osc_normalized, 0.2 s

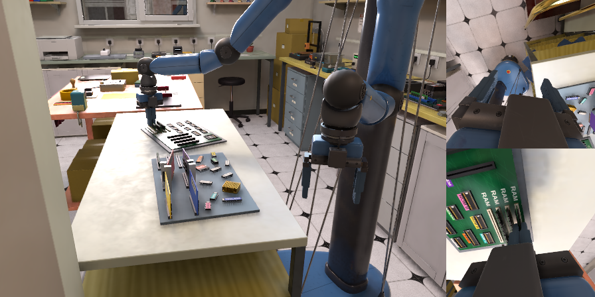R 546 -500 52, 0 0 -100, 99 12 0, 5. L 354 365 114, 1 1 -100, 81 -59 0, 94. Base. Camera 827 879 477, -37 -85 -37, -92 40 0

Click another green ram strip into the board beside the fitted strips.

[-0.003, 0.002, -0.047, 0.000, 0.000, 0.000, 1.00, 0.000, 0.000, 0.000, 0.000, 0.000, 0.000, -1.00, 0.000, 0.000, 0.000]
